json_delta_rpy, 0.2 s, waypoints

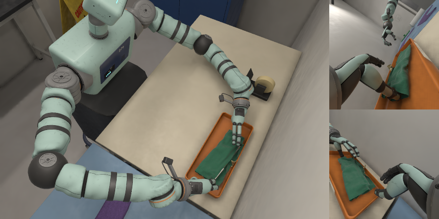R 652 -219 100, 4 44 -90, 91 36 21, 26, tips 13 20 104, 18 58 105, 3 59 105. L 676 12 47, 32 -54 -78, -20 76 -61, 81, tips 13 10 103, 18 -87 105, 3 -90 105. Base. Camera 654 -457 883, -28 44 -85, 85 52 -1

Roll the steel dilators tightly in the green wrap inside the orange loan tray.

{"right": {"position": {"x": 0.2, "y": 0.1, "z": 0.0}, "grip": 0.33, "thumb": {"thumb_x": 0.0, "thumb_y": 0.1, "thumb_z": 0.0}, "index": {"index_x": 0.0, "index_y": 0.1, "index_z": 0.0}, "middle": {"middle_x": -0.2, "middle_y": 0.4, "middle_z": 0.2}}, "left": {"position": {"x": -0.5, "y": -3.1, "z": 0.1}, "thumb": {"thumb_x": 0.1, "thumb_y": 0.1, "thumb_z": 0.8}, "index": {"index_x": 0.6, "index_y": -1.6, "index_z": 0.0}, "middle": {"middle_x": 0.0, "middle_y": -0.2, "middle_z": 0.0}}, "base": {"forward": 0.0, "left": -0.1, "turn_left": 0.0}}
